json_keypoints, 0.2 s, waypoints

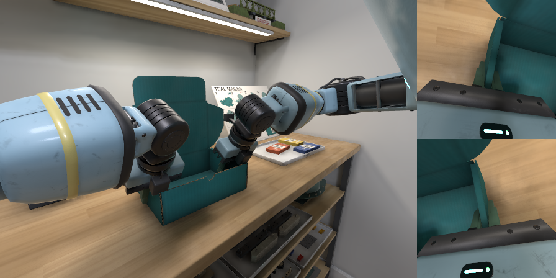R 528 -189 844, 51 -5 -86, -11 -99 0, 10. L 549 41 844, 51 -6 -86, -12 -99 0, 9. Base. Camera 166 203 1086, 71 -65 -26, -68 -73 -1
{"right": {"points": [466.7, -182.2, 946.9, 529.9, -174.0, 844.2, 526.8, -203.5, 844.2]}, "left": {"points": [487.5, 48.1, 947.1, 546.9, 26.4, 844.1, 550.3, 55.2, 844.1]}, "base": [0.0, 0.0, 0.000]}

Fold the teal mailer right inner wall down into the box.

{"right": {"points": [465.4, -183.7, 936.5, 530.2, -175.6, 834.9, 527.5, -203.9, 834.8]}, "left": {"points": [487.4, 49.7, 943.8, 549.7, 29.6, 842.5, 552.6, 54.1, 842.4]}, "base": [-0.1, 0.0, 0.000]}
